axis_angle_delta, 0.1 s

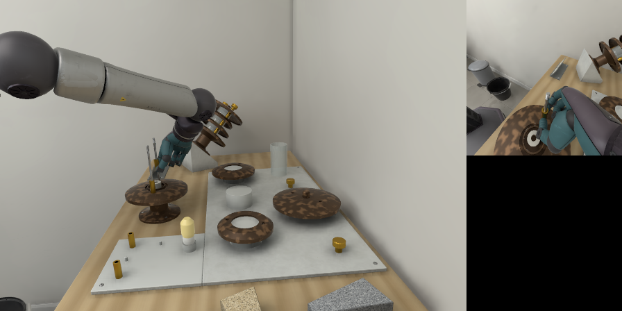R 409 403 924, -37 -34 -86, -53 84 -11, 2, tips 17 34 107, 18 58 107, 6 44 67, -10 42 60, -21 40 54. Base. Camera 853 -296 1197, -29 91 -28, 95 29 -5

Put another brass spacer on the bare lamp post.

position: 0.0 0.0 -1.4; rotation: 0.53 -0.84 -0.10 0.2; gripper: 0.1; thumb: 0.0 0.1 -0.1; index: 0.0 -0.3 -0.1; middle: 0.0 0.0 0.0; ring: 0.0 0.0 0.0; little: 0.1 0.0 0.0
base: 0.0 0.0 0.0
